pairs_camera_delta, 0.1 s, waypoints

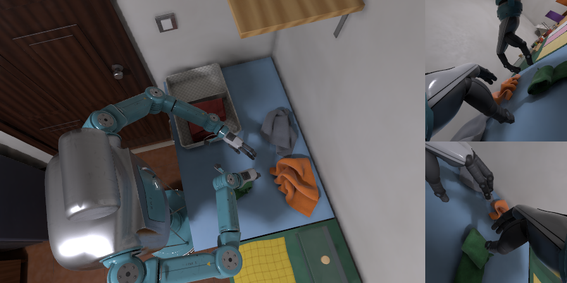R 161 171 1169, 13 35 93, 92 -39 2, 31, tips 15 24 124, 21 70 125, 4 70 125. L 156 61 1212, 58 62 54, -57 -17 81, 90, tips 15 6 124, 21 -99 126, 4 -99 125. Base. Camera 2044, -7 -37 -93

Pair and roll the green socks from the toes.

R: position x=+5 y=+1 z=+7 rotation rx=-1.7 ry=-4.5 rz=+4.1 grip=+1 thumb thumb_x=-1 thumb_y=+0 thumb_z=+0 index index_x=+0 index_y=+0 index_z=+0 middle middle_x=+0 middle_y=+0 middle_z=+0 | L: position x=+0 y=+0 z=+0 grip=-1 thumb thumb_x=+0 thumb_y=+0 thumb_z=+0 index index_x=+0 index_y=+0 index_z=+0 middle middle_x=+0 middle_y=+0 middle_z=+0 | base forward=+0 left=+1 turn_left=+0.0
